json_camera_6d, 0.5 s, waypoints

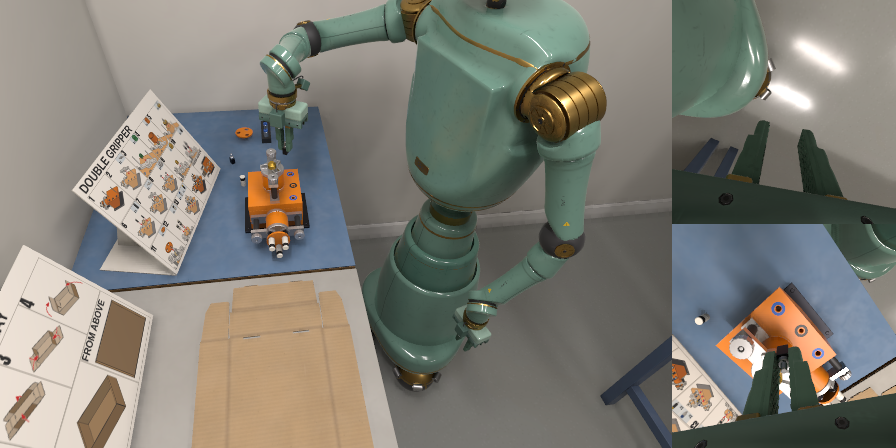R -131 -204 1078, -4 70 71, 94 26 -21, 11. L 390 362 1282, -3 70 71, 40 66 -63, 30. Base. Camera 1638, 3 -70 -71
{"right": {"position": [-0.131, -0.204, 1.078], "rotation": [0.330, -0.664, 0.671, 0.943, 0.260, -0.207], "gripper": 0.011}, "left": {"position": [0.390, 0.362, 1.282], "rotation": [0.917, -0.264, 0.300, 0.398, 0.663, -0.634], "gripper": 0.030}, "base": [0.000, 0.000, 0.000]}

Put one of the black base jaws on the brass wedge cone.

{"right": {"position": [-0.156, -0.200, 1.067], "rotation": [0.356, -0.656, 0.665, 0.934, 0.278, -0.225], "gripper": 0.000}, "left": {"position": [0.390, 0.362, 1.282], "rotation": [0.917, -0.264, 0.300, 0.398, 0.663, -0.633], "gripper": 0.030}, "base": [0.000, 0.000, 0.000]}
